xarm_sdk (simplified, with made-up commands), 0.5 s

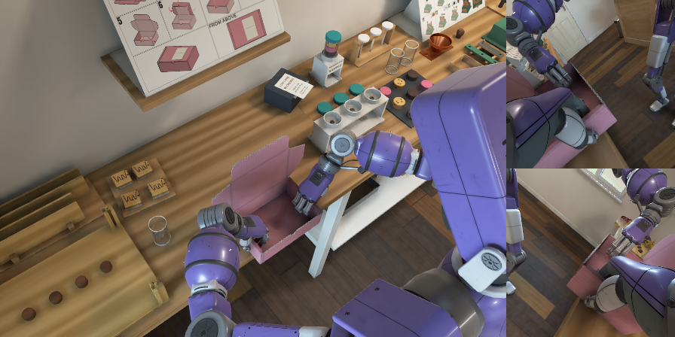R 437 -92 24, 1 4 -100, -14 99 4, 4, tips 15 49 123, 21 68 124, 4 67 124, -12 64 120. L 434 135 36, 2 11 -99, 11 99 11, 19, tips 16 -43 123, 21 -78 125, 4 -77 125, -12 -74 121. Base. Camera 25 455 1121, 46 -36 -81, -60 -80 2
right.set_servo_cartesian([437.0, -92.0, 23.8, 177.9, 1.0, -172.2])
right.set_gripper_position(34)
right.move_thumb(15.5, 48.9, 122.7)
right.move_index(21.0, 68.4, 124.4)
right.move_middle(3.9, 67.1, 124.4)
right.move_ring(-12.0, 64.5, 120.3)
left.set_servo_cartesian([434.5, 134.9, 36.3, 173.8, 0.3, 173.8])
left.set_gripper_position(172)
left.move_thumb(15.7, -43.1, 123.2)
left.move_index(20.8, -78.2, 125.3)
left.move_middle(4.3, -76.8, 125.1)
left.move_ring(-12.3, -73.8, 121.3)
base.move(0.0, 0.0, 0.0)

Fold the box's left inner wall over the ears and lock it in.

right.set_servo_cartesian([436.0, -93.0, 17.8, 178.3, 0.8, -172.2])
right.set_gripper_position(0)
right.move_thumb(16.1, 66.0, 114.6)
right.move_index(21.0, 56.1, 121.4)
right.move_middle(3.9, 63.9, 124.3)
right.move_ring(-11.5, 56.7, 117.3)
left.set_servo_cartesian([434.2, 134.3, 37.4, 173.8, 0.2, 173.8])
left.set_gripper_position(0)
left.move_thumb(20.7, -78.1, 102.2)
left.move_index(20.8, -56.2, 120.3)
left.move_middle(4.3, -63.3, 122.0)
left.move_ring(-12.3, -66.5, 120.6)
base.move(0.1, -0.1, 0.0)
